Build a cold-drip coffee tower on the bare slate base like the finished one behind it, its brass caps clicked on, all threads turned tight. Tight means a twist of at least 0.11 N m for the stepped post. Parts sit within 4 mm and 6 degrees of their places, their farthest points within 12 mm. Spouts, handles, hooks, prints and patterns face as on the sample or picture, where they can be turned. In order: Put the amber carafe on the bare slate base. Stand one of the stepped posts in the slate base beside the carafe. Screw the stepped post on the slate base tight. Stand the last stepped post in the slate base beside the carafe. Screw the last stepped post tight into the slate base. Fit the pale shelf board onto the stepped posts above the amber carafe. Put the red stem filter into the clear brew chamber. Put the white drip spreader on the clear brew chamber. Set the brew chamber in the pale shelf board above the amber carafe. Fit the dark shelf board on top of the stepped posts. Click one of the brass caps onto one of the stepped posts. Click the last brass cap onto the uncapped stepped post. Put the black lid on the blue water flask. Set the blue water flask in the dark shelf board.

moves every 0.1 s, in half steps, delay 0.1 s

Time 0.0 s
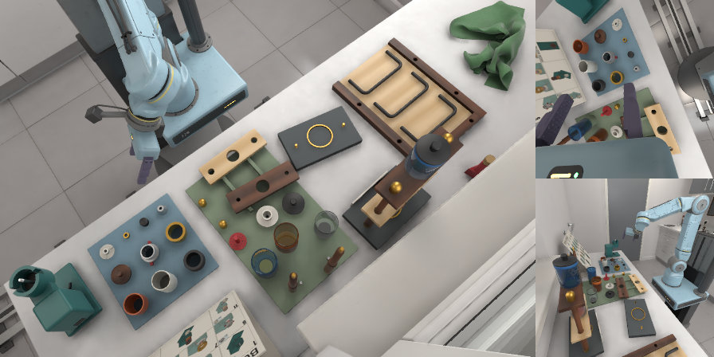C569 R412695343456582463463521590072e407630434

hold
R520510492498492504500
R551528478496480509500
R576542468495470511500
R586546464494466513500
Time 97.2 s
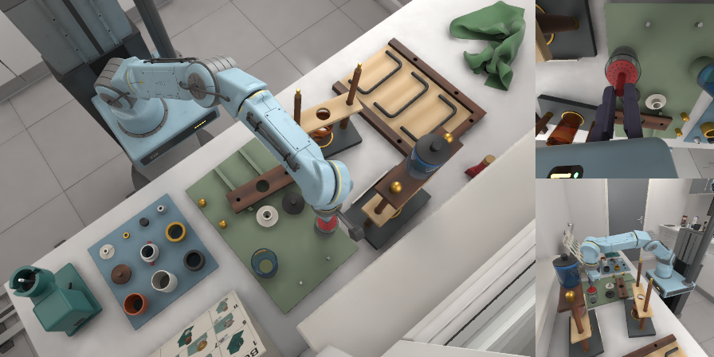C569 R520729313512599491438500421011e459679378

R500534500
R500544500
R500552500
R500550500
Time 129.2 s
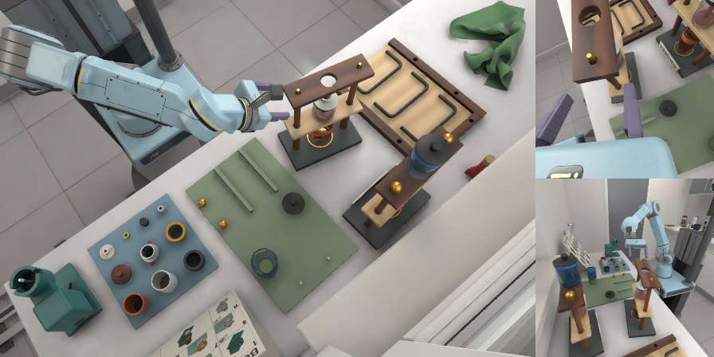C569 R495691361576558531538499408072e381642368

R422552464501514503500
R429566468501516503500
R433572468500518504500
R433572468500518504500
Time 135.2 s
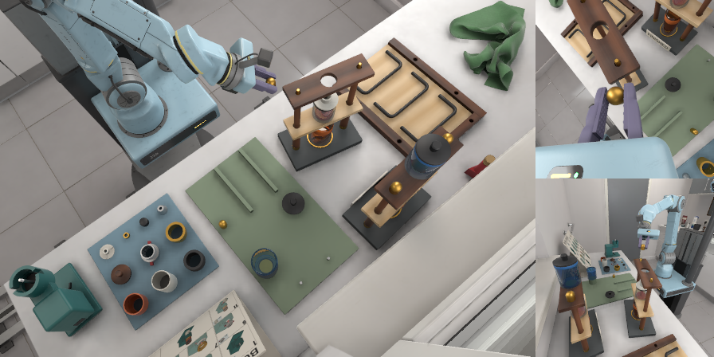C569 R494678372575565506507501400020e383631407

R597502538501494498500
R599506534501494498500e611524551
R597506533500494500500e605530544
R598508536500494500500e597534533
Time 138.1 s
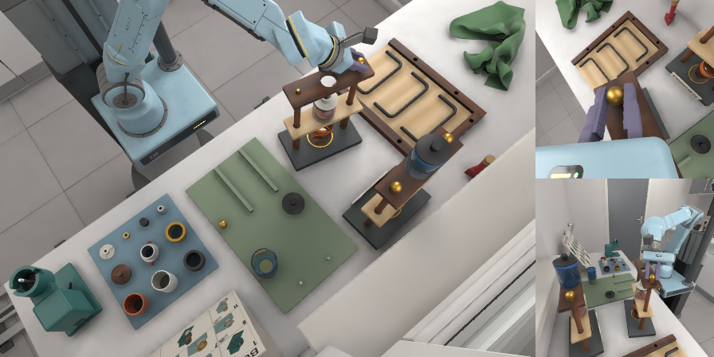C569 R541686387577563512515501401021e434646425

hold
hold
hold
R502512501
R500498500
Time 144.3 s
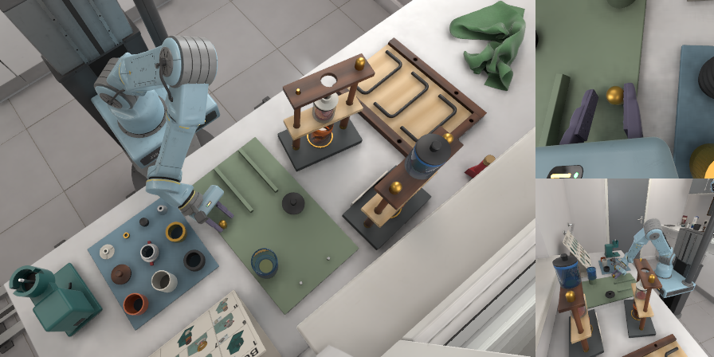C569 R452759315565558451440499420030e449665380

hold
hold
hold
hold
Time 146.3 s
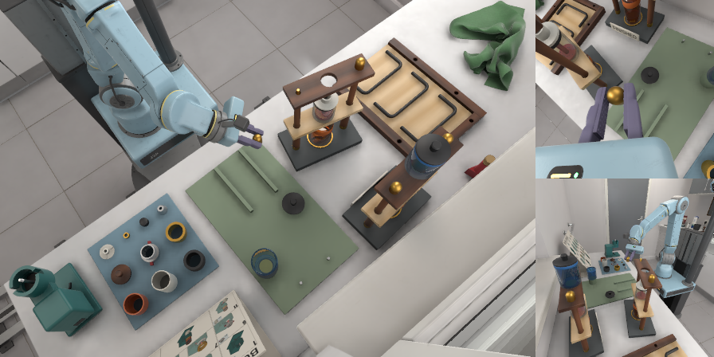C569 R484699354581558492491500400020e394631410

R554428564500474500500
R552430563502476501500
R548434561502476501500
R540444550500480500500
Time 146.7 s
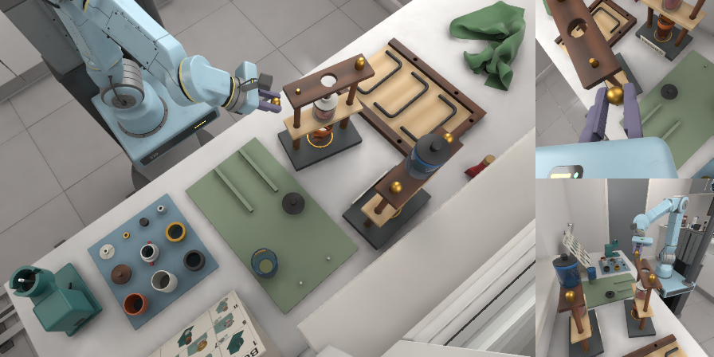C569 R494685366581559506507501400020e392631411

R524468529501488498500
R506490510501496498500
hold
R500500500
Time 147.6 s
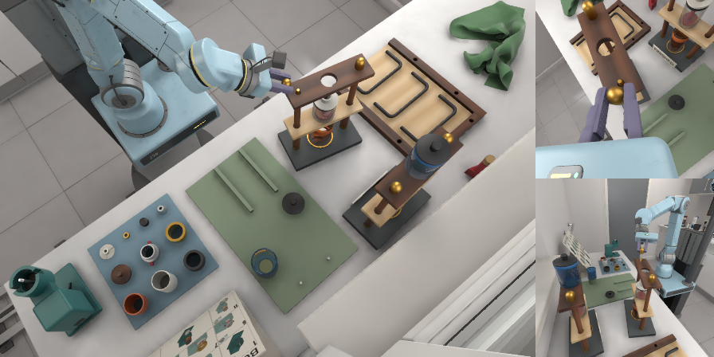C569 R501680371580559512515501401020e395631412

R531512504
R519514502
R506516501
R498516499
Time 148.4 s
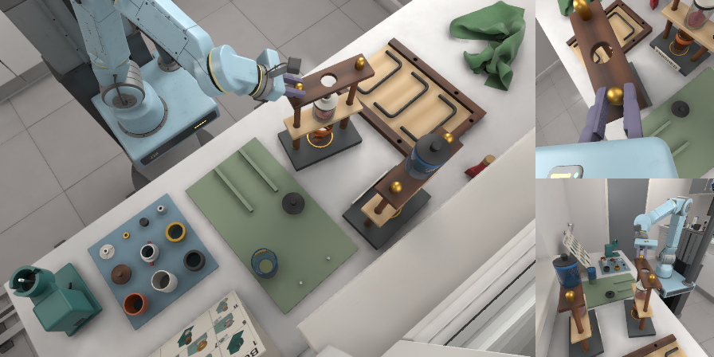C569 R506685372580558512514501401020e404633414

hold
R502510501
R504520500
R504526500
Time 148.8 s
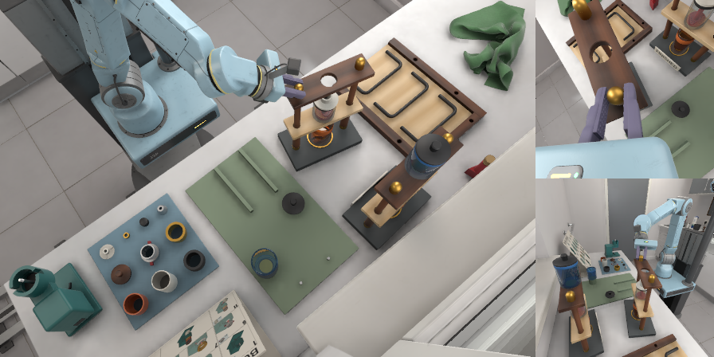C569 R506686372581558512514501401020e405633414

R506534501
R509534500
hold
R506528501
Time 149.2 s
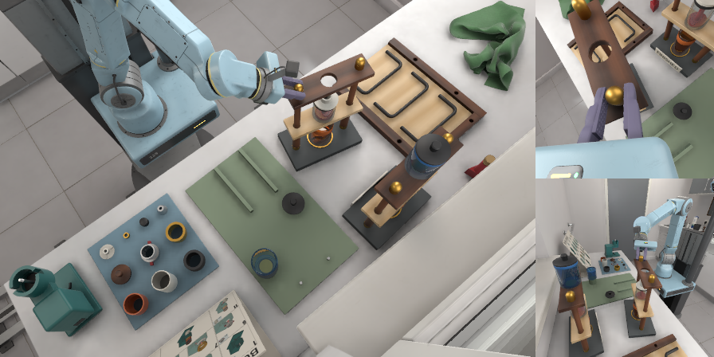C569 R506687372582556513514501401021e405633414

hold
hold
R504510500
R501496498
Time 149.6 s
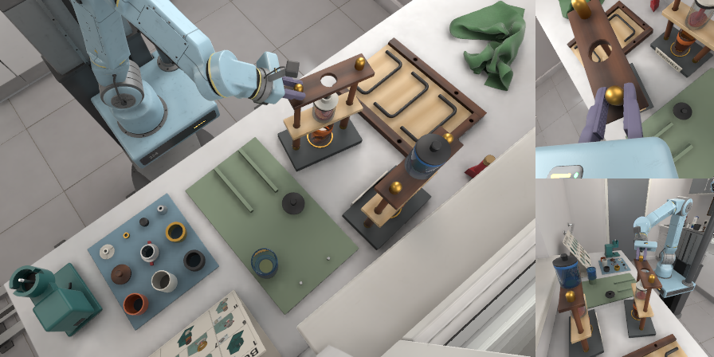C569 R506687372581557513514501401020e405633414

R501494498
R501494498498500499500
R500494500
hold
R500494500498500499513
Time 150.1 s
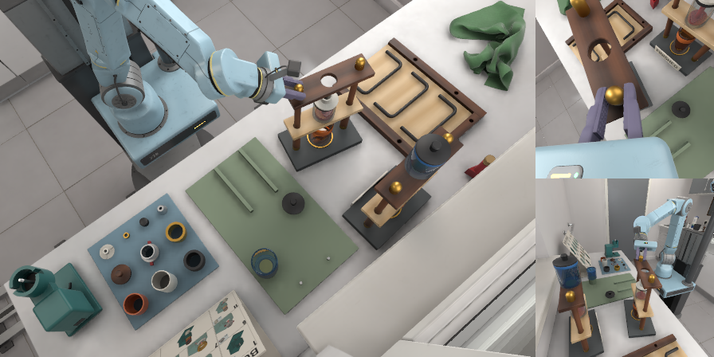C569 R506687372580558512515501401020e405633414

hold
hold
hold
R500502500
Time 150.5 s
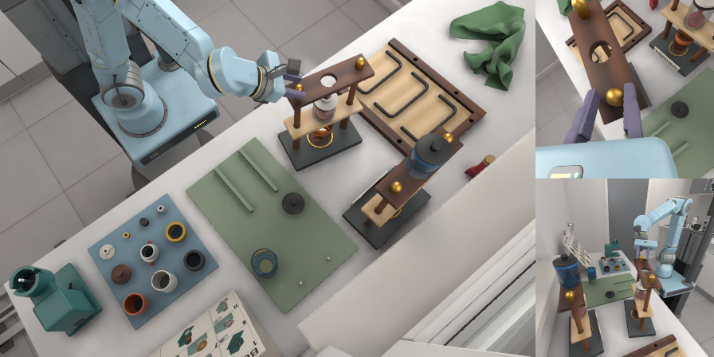C569 R506686372581558512515500401033e404633414

R500502496
R501502489
hold
R502500496
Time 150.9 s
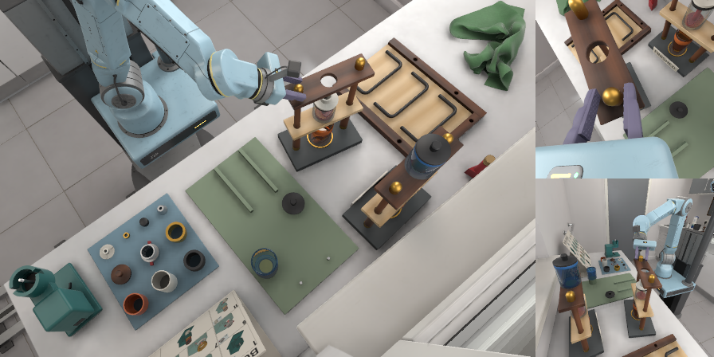C569 R507686371581558512515500401033e406633414

hold
hold
R463490493
R429486486
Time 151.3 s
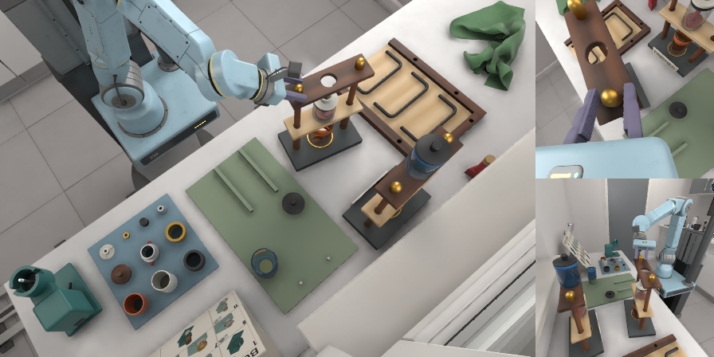C569 R505686370580558512515500401033e403633413

R415502468
R436536458503500499500
R467568449503502499500
R491586445
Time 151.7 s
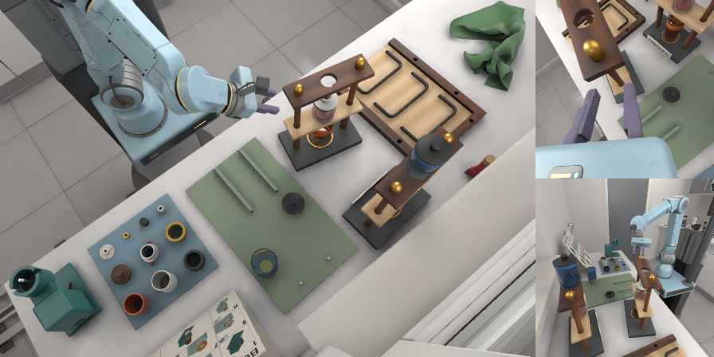C569 R490692362581557512514500401033e398632410

R507594444500502500500e615528491
R508594442
R507592444499502497500
R507594444
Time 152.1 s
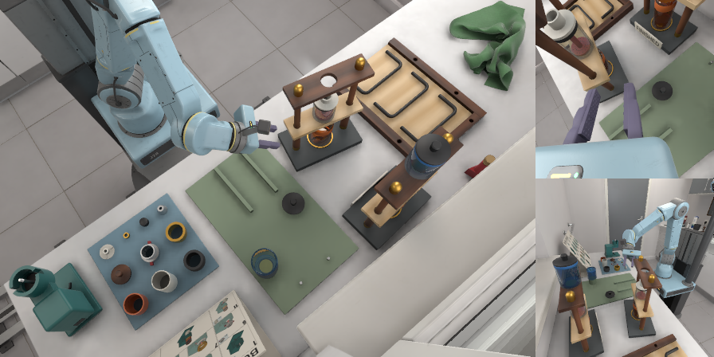C569 R492710351582557511513500401033e416637408

R506594445
R507596444501502498503
R508594442
R506590445499502497505e568568437
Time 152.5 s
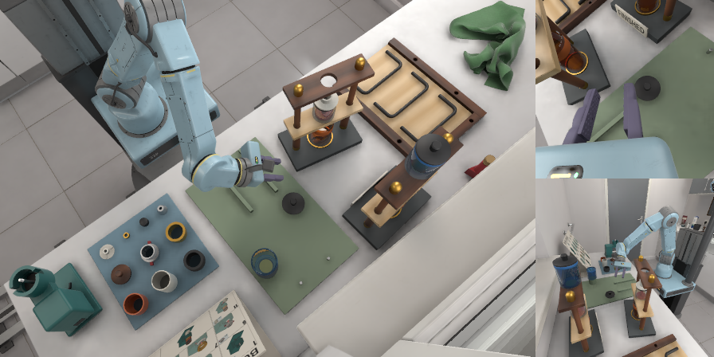C569 R494732337583555510512500401036e439651393

R505584449
R505572458
R501542474
R502514492
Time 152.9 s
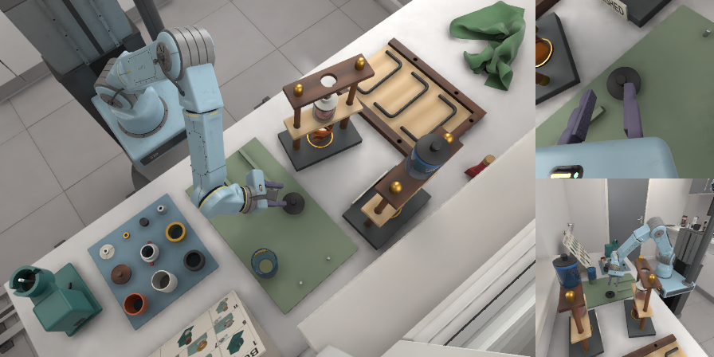C569 R495747328583555509511499401038e448663382

hold
hold
R511512501
R522524504
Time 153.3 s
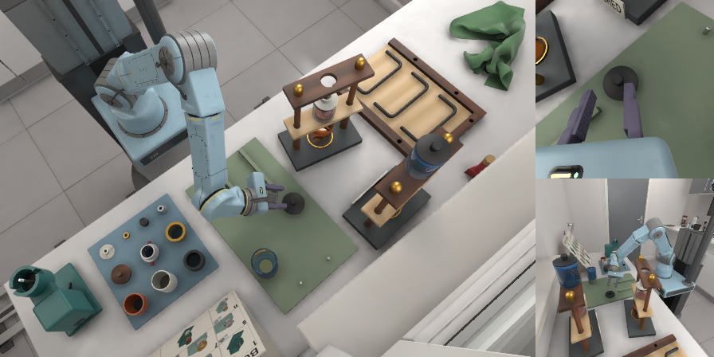C569 R495747328583555509511499401038e449663382

R527530504
R523526502
R521526501
R518522504
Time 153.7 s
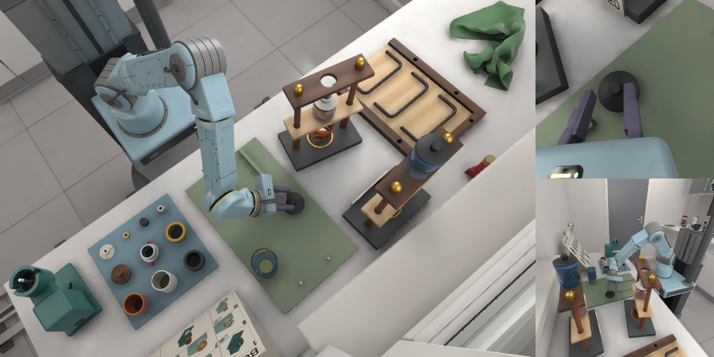C569 R500754328583555509511499401038e453668381

R510512507
R503504508
hold
R499500502
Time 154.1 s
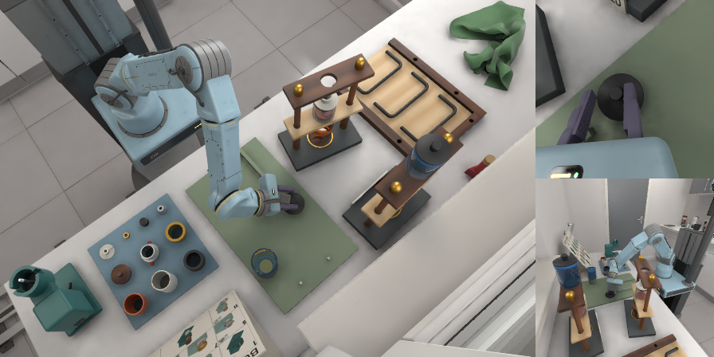C569 R502756330583555509511499401038e455670382

R500500500500500500462
hold
hold
hold
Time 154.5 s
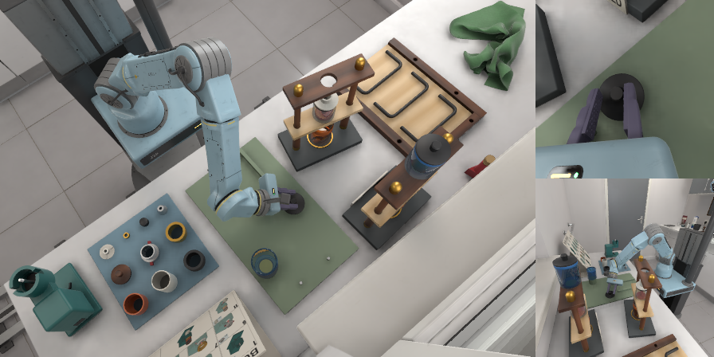C569 R502756330583555509511499401024e455670382

hold
hold
hold
hold
R500472500
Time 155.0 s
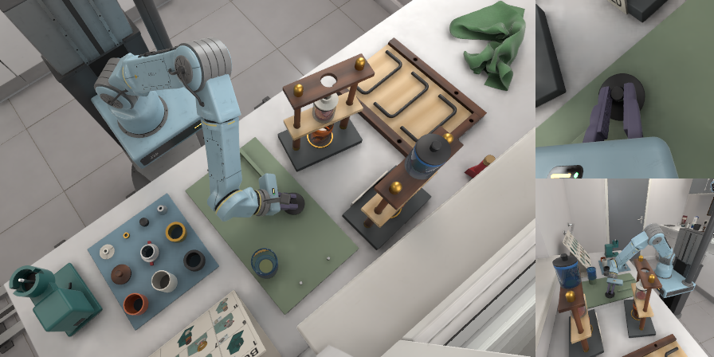C569 R502756330583555509511499401016e455670382

R498444499
R492422494e471458524
R488416483502504501500
R477420465500514500500
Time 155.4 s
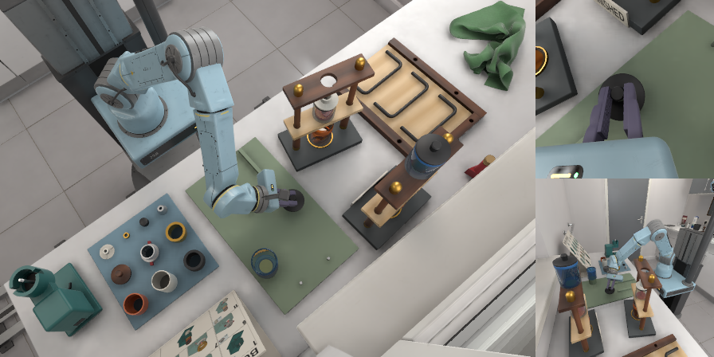C569 R501746329583555508511499401016e451664385

R463430449500524500500
R453438435500528500500
R449446431500528500500
R447460426500528500500
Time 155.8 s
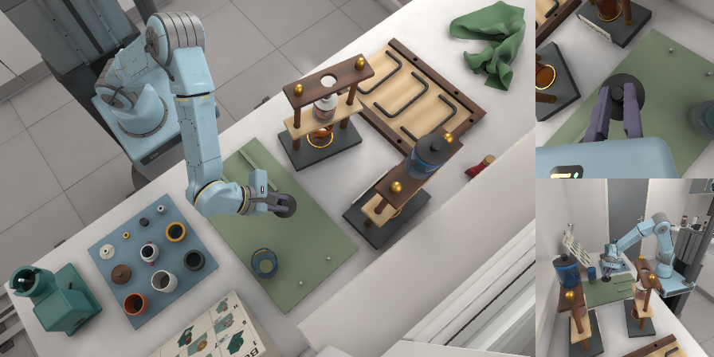C569 R493728317583555494493500400016e441655387

R446470423500528500500e491498487
R442478421498530499500e498506481
R442486421498530499500
R448492428500526500500
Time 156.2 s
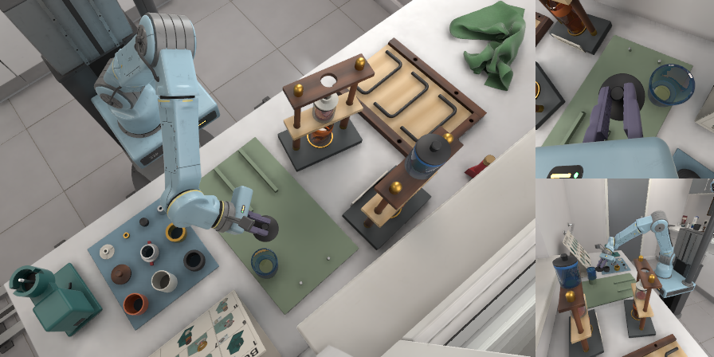C569 R482722302581555479475500403016e440655384

R455496441500522500500
R473498465
R492500489500504500500
hold
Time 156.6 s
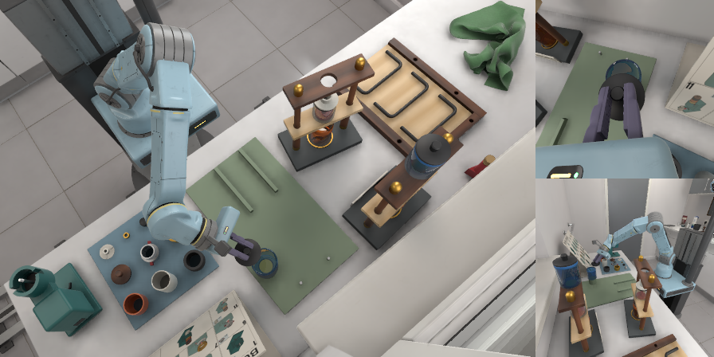C569 R473721290577555467460500408016e439657380

hold
R520506492
R538510485498500499500
R544512481
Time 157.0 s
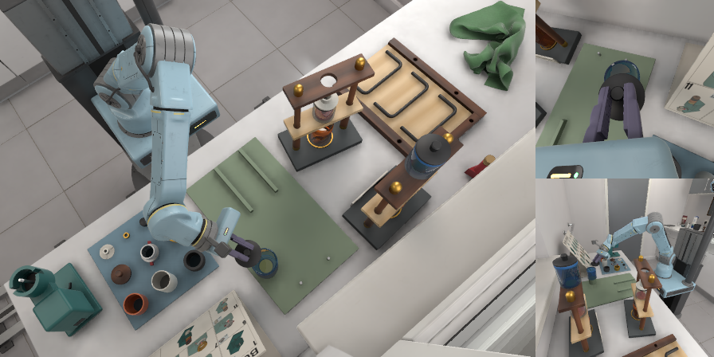C569 R474721289577555466460500408016e440658379

R538510485
R523512489
R508512497
R500510500
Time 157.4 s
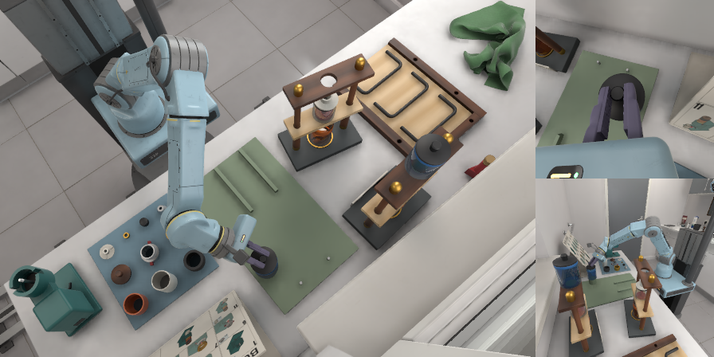C569 R482725286577554466460499408016e445662377

R499514502e509510500
R500514500
R500512500
hold
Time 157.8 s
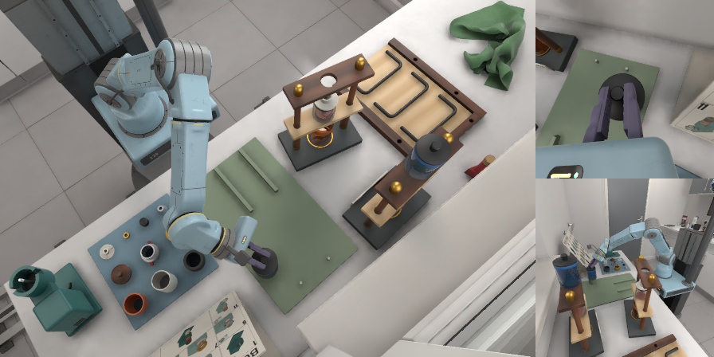C569 R482727286577554466460499408016e447664377

R500502500
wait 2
R500502500499500502512
hold
R502502501500500500500
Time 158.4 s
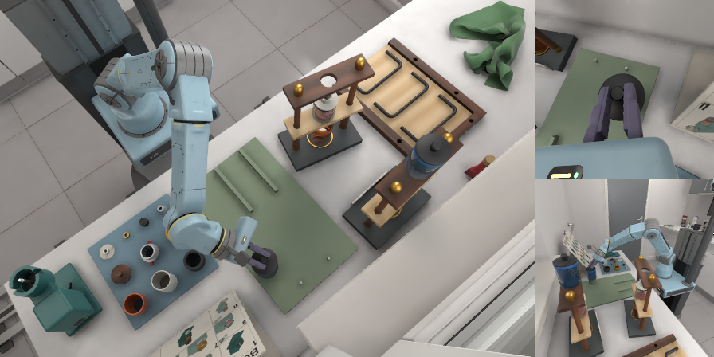C569 R482728286577554466460499409018e447664377

hold
R499500497
R495500491
R496500489
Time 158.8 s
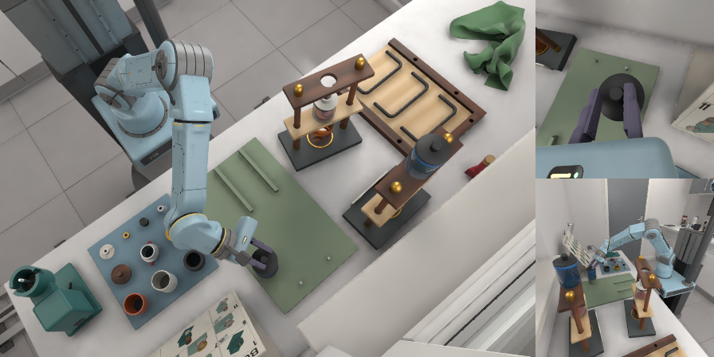C569 R482728286577554466460499409028e447665376

hold
R500498500
hold
hold
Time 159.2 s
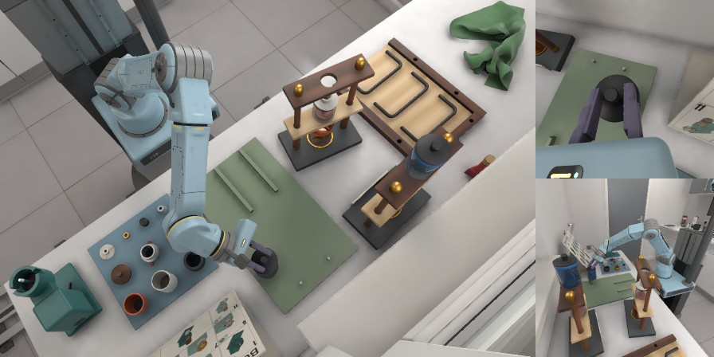C569 R482728285577554466460499409028e446665376

R472480511500500500522
R447464519500500500540
R453474495500496500540
R483502467502492501535
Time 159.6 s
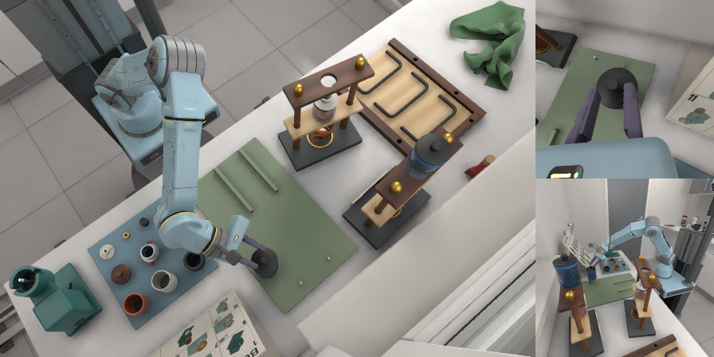C569 R476724287577554465460499409037e442660377

R497512470
hold
R500500500
hold
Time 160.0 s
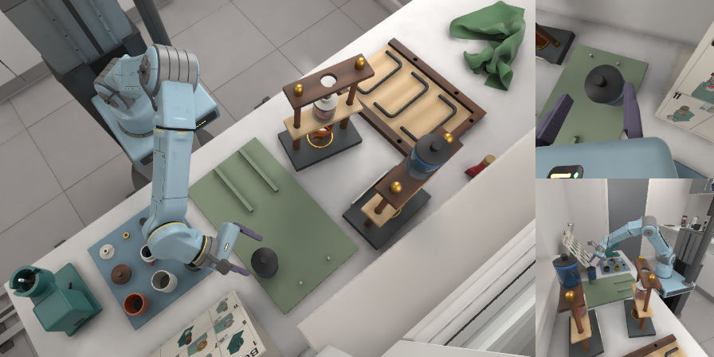C569 R473724282578555469463499407072e441662372

R501504498
R511522496
R521542493
R524548492
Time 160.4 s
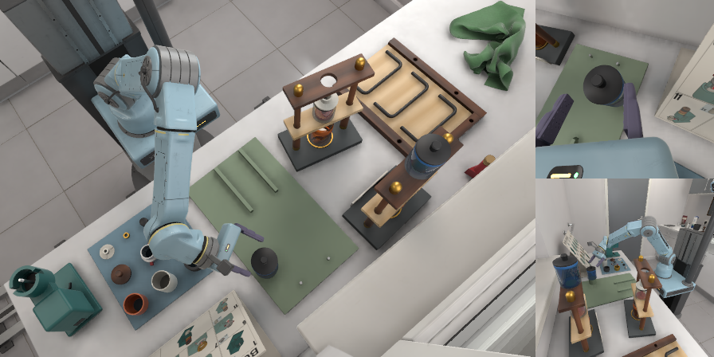C569 R475727282578555469463499407072e443665370

R521544493e525534485
R520540492
R520538494
R511522501
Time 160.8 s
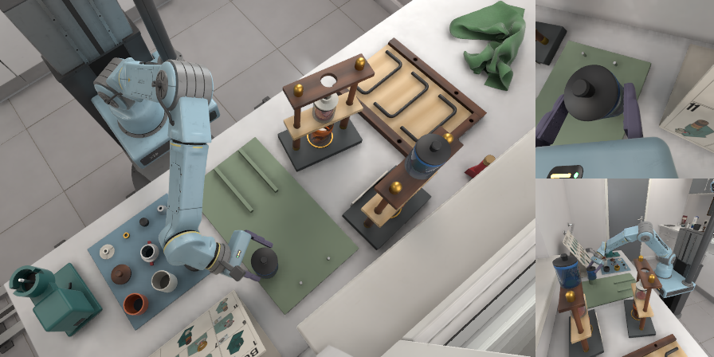C569 R479736280578555469463499407072e447670368

R505506507
hold
hold
R500500500500500500460
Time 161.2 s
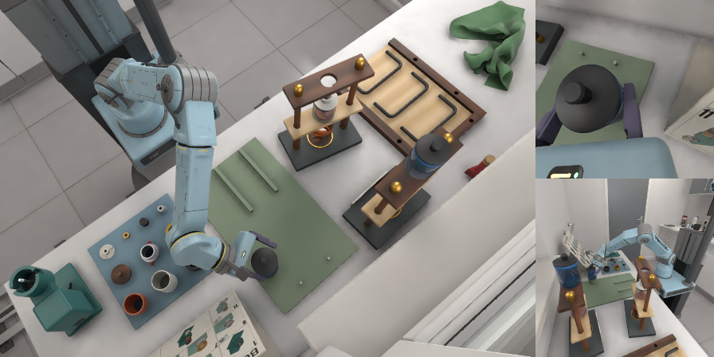C569 R481738280578555468463499407072e448672368

R500500500500500500460
R500500500500500500460
R500500500500500500460
R500500500500500500490
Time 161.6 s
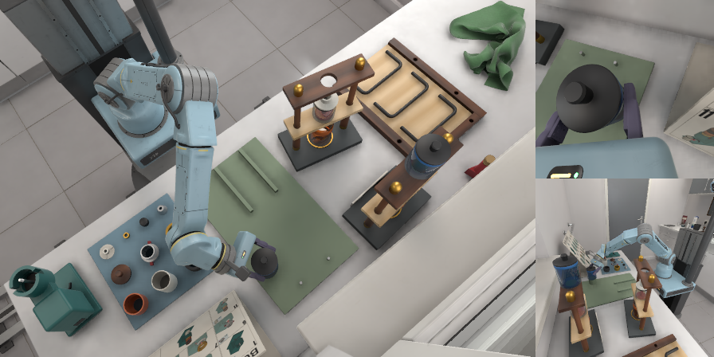C569 R481738280578555468463499407061e448672368

R500500500500500500490
R500500500500500500490
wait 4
R500478500
R500456500
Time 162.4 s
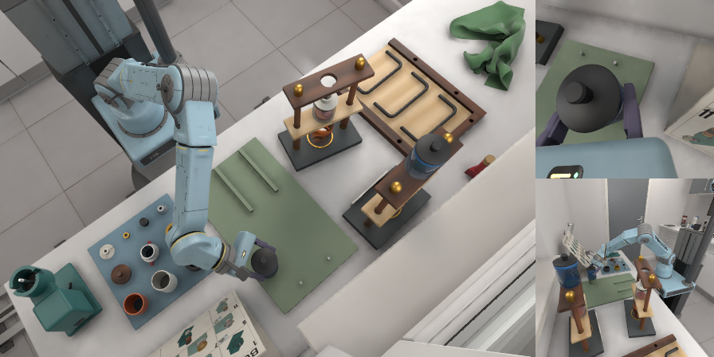C569 R481737280578555468463499407061e448671368

R500444500
R502442501
R507434508
R515424520501498498500e490468535
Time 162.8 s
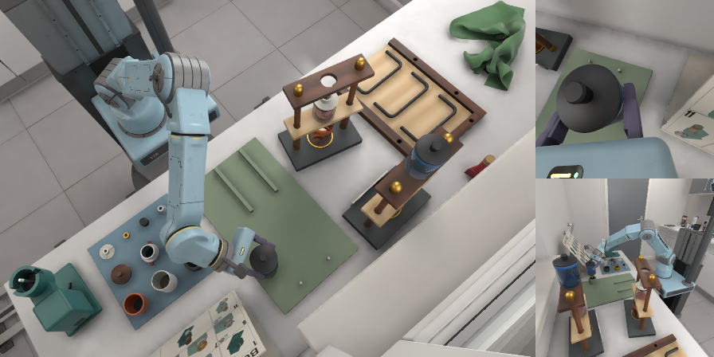C569 R481726281577555468463499407061e445667371

R529424541501496498500
R544428557501494498500
R549430564500494500500
R551430565500494500500
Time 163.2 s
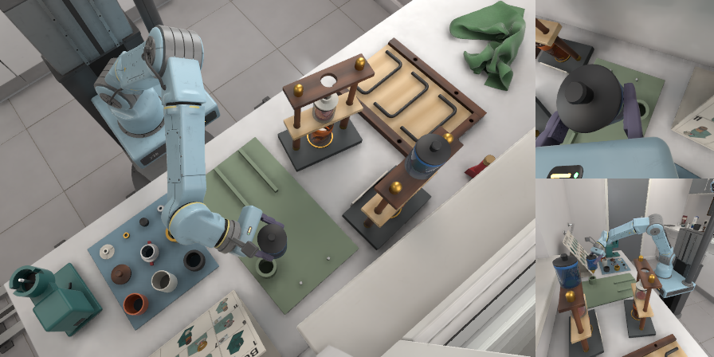C569 R488711290579554471466500406061e443659381

R552432567500494500500
R552434567501494498500e493476556
R551434565501494498500
R551434565500494500500
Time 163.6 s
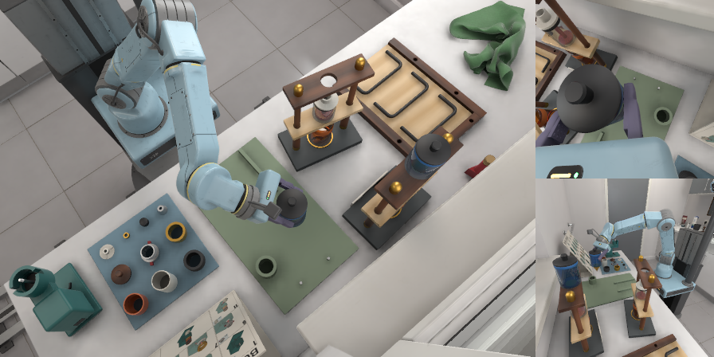C569 R501694306580554475471500404061e440651396

R549434564500494500500
R552432567500492500500
R552432567500494500500
R548434565500494500500
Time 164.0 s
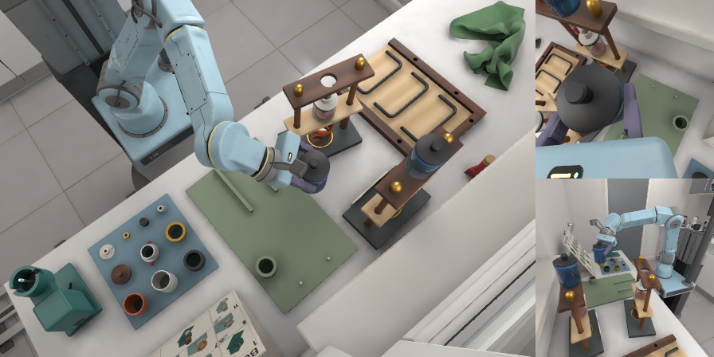C569 R511682319581555479475500403061e438648404

R547436569501494498500e500496538
R542440574501494498500
R533448584500492500500
R518454591500492500500
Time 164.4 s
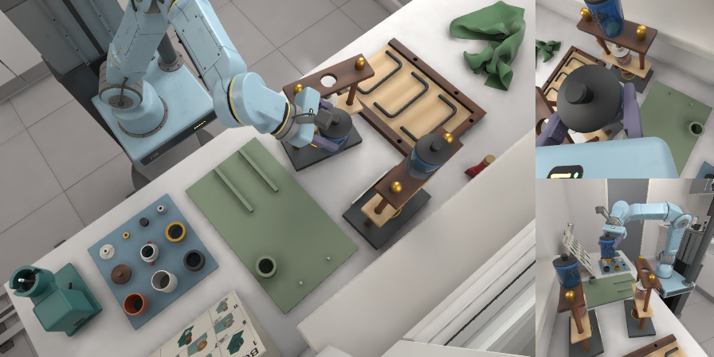C569 R520669335582554483479500402061e437647412

R506464598500494500500
R495476602500494500500
R483486605503494499500
R475494599503494499500e410462530
